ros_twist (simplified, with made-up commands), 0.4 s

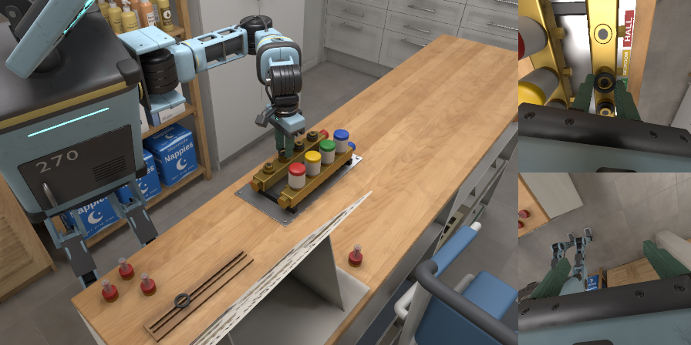R 307 -394 345, 0 0 -100, 0 -100 0, 110. L 316 463 97, 0 0 -100, -100 7 0, 31. Base. Camera 989 -93 763, -62 43 -65, 59 80 -3

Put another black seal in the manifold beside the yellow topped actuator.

right_twist: {linear: {x: 0.000, y: 0.000, z: 0.000}, angular: {x: 0.00, y: 0.00, z: 0.00}}
right_gripper: {position: 0.110}
left_twist: {linear: {x: 0.000, y: 0.000, z: -0.034}, angular: {x: 0.00, y: 0.00, z: 0.00}}
left_gripper: {position: 0.001}
cmd_vel: {linear: {x: 0.000, y: 0.000}, angular: {z: 0.000}}
